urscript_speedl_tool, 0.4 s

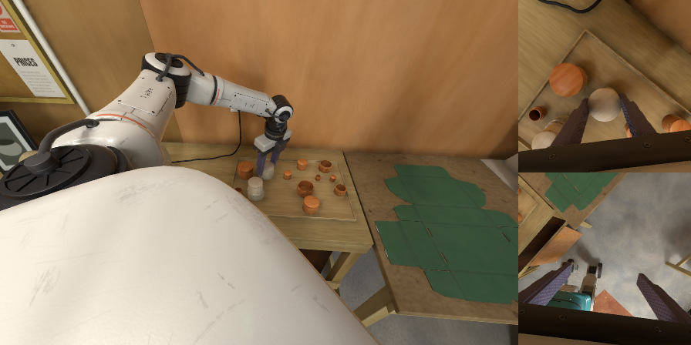R 380 81 -79, 0 100 0, 55 0 -84, 128. L 27 531 577, -12 98 12, 73 0 68, 58. Base. Head 57 44. Camera 1357, 0 69 72, 100 0 0

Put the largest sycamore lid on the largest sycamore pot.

speedl(in_tool([0.000, 0.000, 0.000, 0.00, 0.00, 0.00]), a=5) # right
rq_move(0) # right
speedl(in_tool([0.006, -0.020, -0.093, 0.00, 0.00, 0.00]), a=5) # left
rq_move(161) # left
set_base([0.000, 0.000, 0.000])
set_head([0.00, 0.00])
